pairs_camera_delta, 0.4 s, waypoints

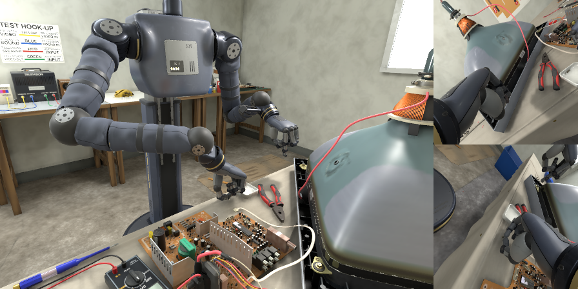R 34 164 727, 4 98 21, 76 -16 63, 0, tips 17 38 106, 19 54 108, 6 44 69, -10 41 62, -21 39 56. L 234 29 843, 16 98 7, -49 2 87, 0, tips 21 -44 80, 18 -47 124, 6 -44 75, -10 -40 66, -22 -39 60. Base. Camera 1108, 2 -94 -34

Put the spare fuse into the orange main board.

R: position x=-5 y=-1 z=-6 rotation rx=-0.3 ry=+15.2 rz=+4.2 thumb thumb_x=+0 thumb_y=+3 thumb_z=-1 index index_x=+0 index_y=-2 index_z=+0 middle middle_x=+0 middle_y=+0 middle_z=+0 ring ring_x=+0 ring_y=+0 ring_z=-1 little little_x=+0 little_y=+1 little_z=-1 | L: position x=+0 y=+0 z=+0 grip=+1 thumb thumb_x=+0 thumb_y=+0 thumb_z=+0 index index_x=+0 index_y=+0 index_z=+0 middle middle_x=+0 middle_y=+1 middle_z=+0 ring ring_x=+0 ring_y=+0 ring_z=+0 little little_x=+0 little_y=+0 little_z=+0 | base forward=+0 left=+0 turn_left=+0.0
